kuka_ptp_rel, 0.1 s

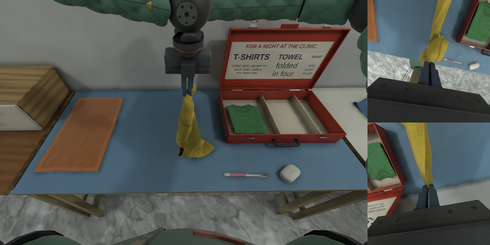R joints 103 27 -104 93 -79 82 -116, 820 -25 301, 0 0 -100, -1 100 0, 4. L joints 113 30 -99 130 -73 80 96, 515 -10 380, 0 0 -100, 0 -100 0, 3. Torso joints 712. Base. Head 0 50. Camera 143 0 686, 64 0 -77, 0 -100 0

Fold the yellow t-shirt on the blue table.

R: PTP_REL {A1 -0.69, A2 -1.07, A3 -0.12, A4 -0.56, A5 -0.45, A6 -0.50, A7 0.55}
R: GRIP(6.6)
L: PTP_REL {A1 -0.60, A2 1.52, A3 -0.74, A4 0.99, A5 -1.19, A6 -0.18, A7 -0.49}
L: GRIP(0.5)
